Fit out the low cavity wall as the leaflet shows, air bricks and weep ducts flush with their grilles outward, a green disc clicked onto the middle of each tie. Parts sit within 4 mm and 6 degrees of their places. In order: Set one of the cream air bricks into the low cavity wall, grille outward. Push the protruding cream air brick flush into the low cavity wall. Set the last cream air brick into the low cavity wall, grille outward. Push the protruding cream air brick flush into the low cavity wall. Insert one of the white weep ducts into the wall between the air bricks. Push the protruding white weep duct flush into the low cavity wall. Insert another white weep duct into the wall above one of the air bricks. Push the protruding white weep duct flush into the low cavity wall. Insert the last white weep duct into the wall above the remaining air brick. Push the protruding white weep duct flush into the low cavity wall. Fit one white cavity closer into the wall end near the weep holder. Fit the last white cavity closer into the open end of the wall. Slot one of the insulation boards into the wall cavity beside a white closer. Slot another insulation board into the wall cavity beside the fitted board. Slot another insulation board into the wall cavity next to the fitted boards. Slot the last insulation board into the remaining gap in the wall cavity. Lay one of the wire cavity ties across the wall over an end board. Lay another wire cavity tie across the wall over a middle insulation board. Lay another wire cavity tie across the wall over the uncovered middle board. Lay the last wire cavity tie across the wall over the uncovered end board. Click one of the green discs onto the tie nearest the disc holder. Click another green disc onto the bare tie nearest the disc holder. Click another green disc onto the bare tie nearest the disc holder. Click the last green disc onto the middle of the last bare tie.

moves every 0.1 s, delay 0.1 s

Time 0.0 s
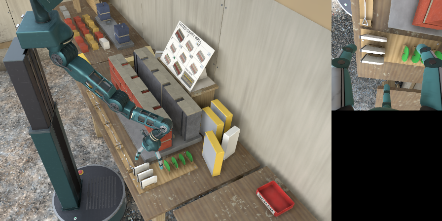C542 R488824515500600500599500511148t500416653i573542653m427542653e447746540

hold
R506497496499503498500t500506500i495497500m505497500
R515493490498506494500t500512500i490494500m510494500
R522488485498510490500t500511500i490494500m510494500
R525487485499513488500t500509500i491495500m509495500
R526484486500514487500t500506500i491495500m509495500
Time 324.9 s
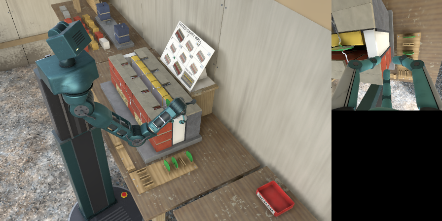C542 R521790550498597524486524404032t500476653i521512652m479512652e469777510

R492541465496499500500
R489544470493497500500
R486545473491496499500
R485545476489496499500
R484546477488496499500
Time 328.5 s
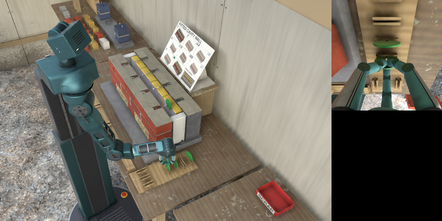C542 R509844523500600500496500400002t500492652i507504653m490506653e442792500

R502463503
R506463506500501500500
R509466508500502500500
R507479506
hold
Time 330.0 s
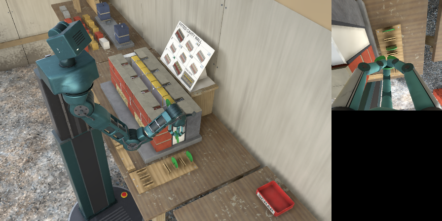C542 R523797537503600501474502403002t500492652i507504653m490506653e463781508

R513455530501510499500
R510457534501509499500
R505461539501507499500
R499465542501505499500
R492471545
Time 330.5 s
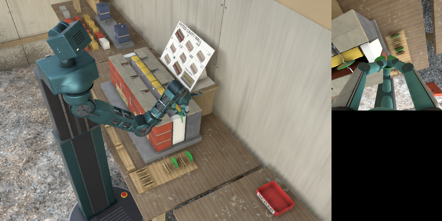C542 R528773557505600503459505409002t500492652i507504653m490506653e476766523

R487477548500500499500
R481485549500497500500
R476492550500495500500
R473497549500493501500
R472500548499491501500
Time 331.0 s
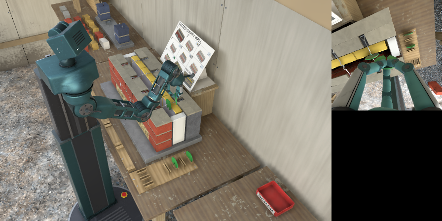C542 R517766583505600502464504407002t500492652i507504653m490506653e473759539

R472501548499490501500
R473501549499489501500
R473502549500488502500
R474502549500489502500
R474504549500490501500
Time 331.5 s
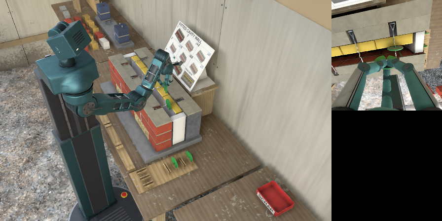C542 R504767606502600501481501402002t500492652i507504653m490506653e467755551

R475506549500490501500
R476511548500492501500
R480516544500494501500
R487523531
R494526517501499500500
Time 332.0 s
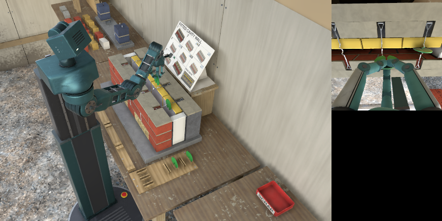C542 R492773630500600499495499400002t500492652i507504653m490506653e459746563

R499518506
R500506500
hold
R500500499
R500501500
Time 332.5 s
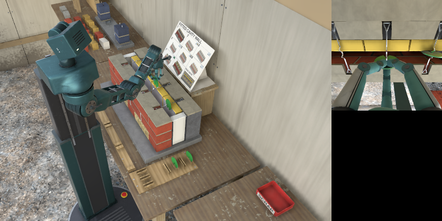C542 R491779633500600500496500400002t500492652i507504653m490506653e457747563

R500509500499500499500
R500517499
R500520499
R500519500499501500500
R501519500
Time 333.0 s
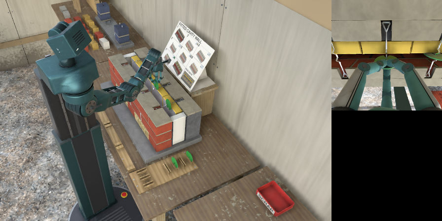C542 R491785632501600499496499400002t500492652i507504653m490506653e457749563

R501519501500500500500
R501517500
R500514500
R500513500
R500516499t500499500i501501498
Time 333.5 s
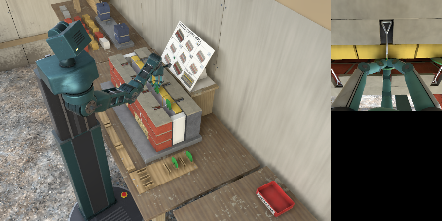C542 R492793633501600499495499400001t500492652i507504653m490506653e456751562

R500515499t500498501
Ri502501497
Ri501500499
Rt500501500i499500500
Rt500503500i498499502
R501505499
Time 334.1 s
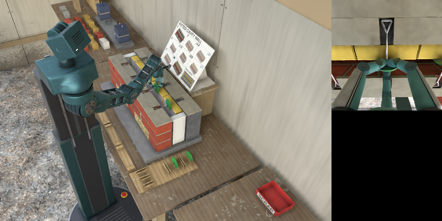C542 R491795633501600500495500400003t500490653i509505651m491505652e456752561

R501502499
R501500500
R501498500
R500498499
R500498499t500502497i498499499
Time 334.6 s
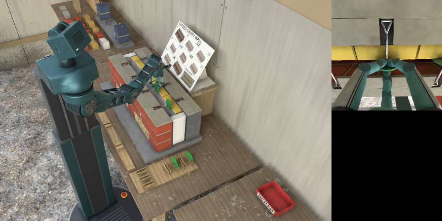C542 R492794633501600499495499400004t500490654i508505653m490506652e456752561

Rt500503495i497498498
Rt500504494i496498497
Rt500506495i495497497
Rt500507497i494497497
R500499500t500508499i494496497
